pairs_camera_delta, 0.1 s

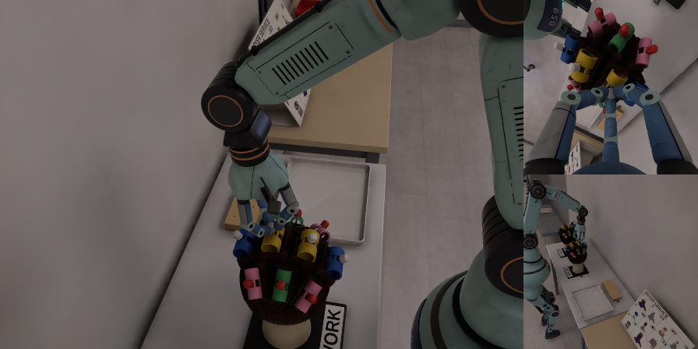R 15 83 790, 21 75 62, -95 1 30, 7, tips 0 -11 146, 11 6 145, -10 5 146. Base. Camera 867, -5 -75 -65

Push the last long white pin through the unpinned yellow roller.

position x=+2 y=+7 z=+6 grip=-7 thumb thumb_x=+0 thumb_y=+16 thumb_z=-9 index index_x=-20 index_y=-12 index_z=-14 middle middle_x=+21 middle_y=-12 middle_z=-15 | base forward=+0 left=+0 turn_left=+0.0
